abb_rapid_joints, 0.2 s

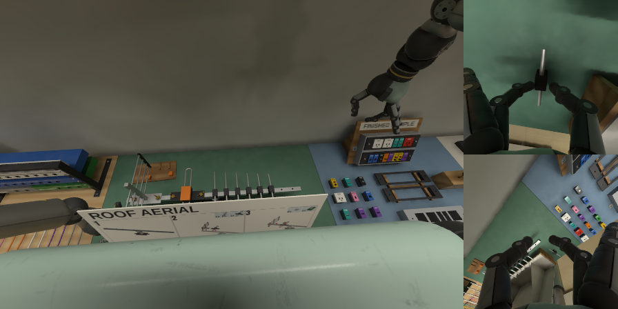R joints 127 62 -130 90 -84 17 -116, 512 -478 414, -1 0 -100, -66 -75 0, 26, tips 0 -23 145, 23 101 130, 0 21 146, -23 102 129. L joints 63 75 -126 111 -33 -29 -150, 251 424 47, -1 7 -100, 7 -99 -8, 23, tips 0 23 144, 23 -102 130, 0 -18 145, -23 -98 133. Torso joints 936. Base. Camera 123 -5 847, 52 -4 -85, -7 -100 0
T_ROB_R: MoveAbsJ [127.0,61.8,-130.2,89.9,-83.7,16.8,-116.0], vmax, fine, tool0;
T_ROB_R: g_MoveTo 26.2;
T_ROB_R: Set_thumb [0.0,-22.7,145.1];
T_ROB_R: Set_index [23.0,101.3,130.4];
T_ROB_R: Set_middle [0.0,21.2,146.2];
T_ROB_R: Set_ring [-23.0,102.4,129.3];
T_ROB_L: MoveAbsJ [63.0,74.6,-125.8,111.1,-33.3,-29.1,-150.3], vmax, fine, tool0;
T_ROB_L: g_MoveTo 23.4;
T_ROB_L: Set_thumb [0.0,23.2,143.9];
T_ROB_L: Set_index [23.0,-101.6,130.2];
T_ROB_L: Set_middle [0.0,-17.9,144.7];
T_ROB_L: Set_ring [-23.0,-98.3,133.0];
Set_torso [935.6];
Set_base [0.0,0.0,0.0];

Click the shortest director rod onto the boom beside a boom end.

T_ROB_R: MoveAbsJ [127.0,61.9,-130.2,90.0,-83.7,16.7,-116.0], vmax, fine, tool0;
T_ROB_R: g_MoveTo 26.3;
T_ROB_R: Set_thumb [0.0,-22.2,144.6];
T_ROB_R: Set_index [23.0,102.9,129.7];
T_ROB_R: Set_middle [0.0,20.9,146.5];
T_ROB_R: Set_ring [-23.0,102.3,129.4];
T_ROB_L: MoveAbsJ [61.8,73.4,-126.0,109.4,-31.6,-28.7,-150.7], vmax, fine, tool0;
T_ROB_L: g_MoveTo 22.3;
T_ROB_L: Set_thumb [0.0,20.6,145.0];
T_ROB_L: Set_index [23.0,-102.3,128.5];
T_ROB_L: Set_middle [0.0,-17.8,146.5];
T_ROB_L: Set_ring [-23.0,-102.7,128.8];
Set_base [-0.1,0.1,0.0];
